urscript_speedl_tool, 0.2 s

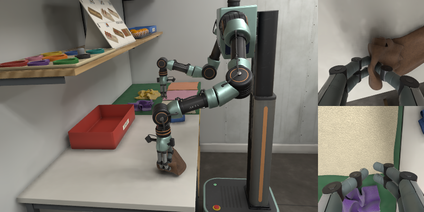R 1 526 1741, 0 100 0, -17 0 -99, 8, tips 0 -13 145, 12 12 147, -12 11 146. L -9 583 935, 3 100 6, 46 -7 89, 4, tips 0 14 147, 12 -7 148, -12 -7 147. Base. Camera 630, -2 32 95, 100 7 0

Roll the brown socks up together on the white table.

speedl(in_tool([0.000, 0.000, 0.000, 0.00, 0.00, 0.00]), a=5) # right
rq_move(240) # right
set_thumb([0.000, 0.000, 0.000]) # right
set_index([0.000, 0.000, 0.000]) # right
set_middle([0.000, 0.000, 0.000]) # right
speedl(in_tool([0.003, 0.008, -0.054, 0.56, 0.00, 0.00]), a=5) # left
rq_move(255) # left
set_thumb([0.000, 0.000, 0.000]) # left
set_index([0.000, 0.000, 0.000]) # left
set_middle([0.000, 0.000, 0.000]) # left
set_base([0.000, 0.000, 0.00])
